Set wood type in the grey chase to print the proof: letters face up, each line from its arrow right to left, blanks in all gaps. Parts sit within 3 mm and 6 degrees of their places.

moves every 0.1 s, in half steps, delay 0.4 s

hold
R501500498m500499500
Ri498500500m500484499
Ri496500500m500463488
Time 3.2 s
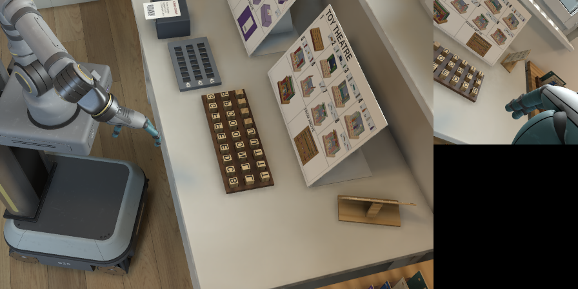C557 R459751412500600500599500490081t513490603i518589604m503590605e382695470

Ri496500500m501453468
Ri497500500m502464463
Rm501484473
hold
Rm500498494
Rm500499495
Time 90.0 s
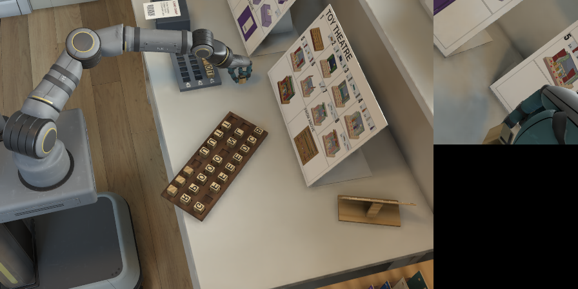C557 R523804504512599494595490529008t513525604i513555605m506537553e417752479

R501522498
R501518498
R499514497
hold
hold
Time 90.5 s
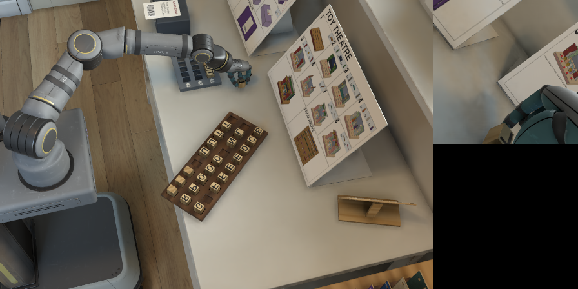C557 R523809504512599494595490529008t513525604i513555605m506537553e418754480

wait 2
Rt500505499i500494499
Rt500499500i500499500
Ri500501500
Rt500499500i500502500
Rt500498500i500502500
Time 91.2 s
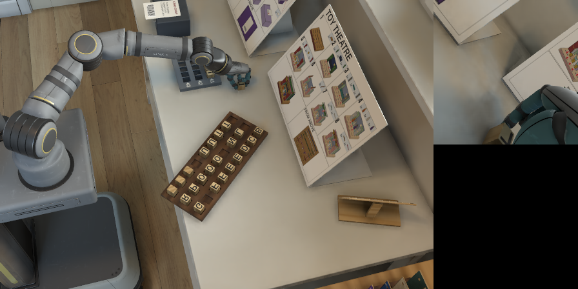C557 R523811504512599494595490529008t513526604i513555605m506537553e418755480

Rt500497500i500503500
Rt500496500i500503500
Rt500496500m500499503
hold
hold
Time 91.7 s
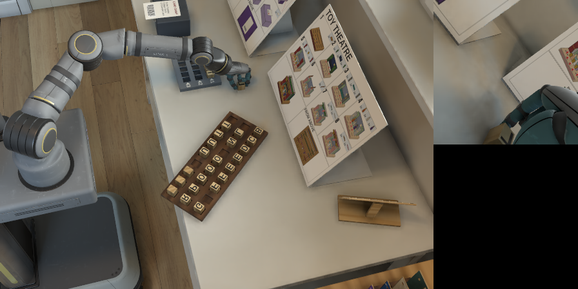C557 R523811504512599494595490529012t512523604i513558605m506537553e418755480

hold
R501500498t501499500
R501494498
R501486498t501498500
R501470498t500499500m500500501
R501452498m500500504
R501444498501500503500m500500505e500484496
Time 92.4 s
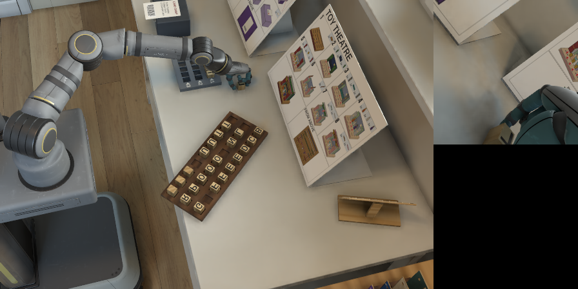C557 R523811504512599494595490529017t512519604i512561605m506536555e418755480

R499444497503500508500m500500505
R497462497506502511500
R495492496509502515500
R495516496511500515500
R496530494509500515500
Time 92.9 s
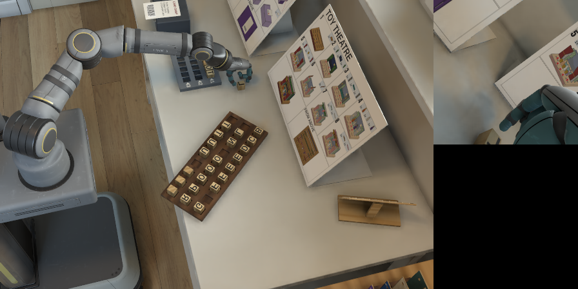C557 R523806504512599494595491529018t513518604i512561605m506536559e418753480

R498526495506500511500m500500501
R499518497
hold
hold
hold
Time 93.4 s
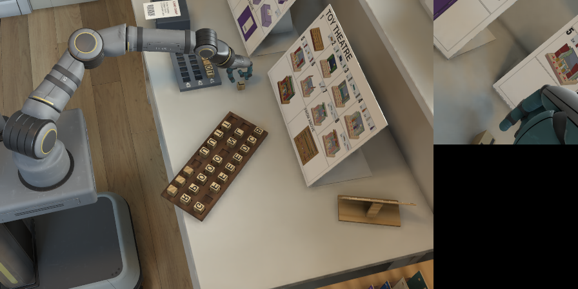C557 R522804504503600499596497529018t513518604i513561605m506536562e420751478

hold
R508500501t500502500i500497500
R514504502t500506499i501493499m500500498
R514508502t500501500i500499500m499500500
R509512499
R505512498m500500501
